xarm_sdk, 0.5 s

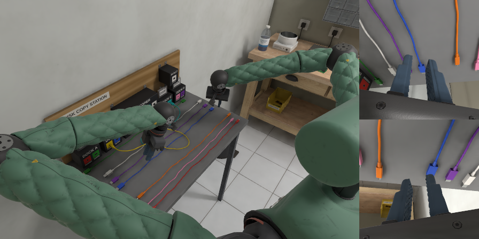R 789 -277 80, 25 -24 -94, 68 73 0, 21. L 616 201 110, 4 34 -94, -99 12 0, 21. Camera -11 442 875, 64 -40 -65, -50 -86 3
right.set_servo_cartesian([789.5, -277.3, 79.7, 179.9, 20.2, 136.9])
right.set_gripper_position(160)
left.set_servo_cartesian([616.4, 201.4, 109.7, -179.8, 20.0, -96.6])
left.set_gripper_position(160)

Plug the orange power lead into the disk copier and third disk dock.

right.set_servo_cartesian([754.7, -326.9, 63.4, 180.0, 20.1, 115.9])
left.set_servo_cartesian([543.0, 257.4, 72.7, -180.0, 20.2, -76.1])
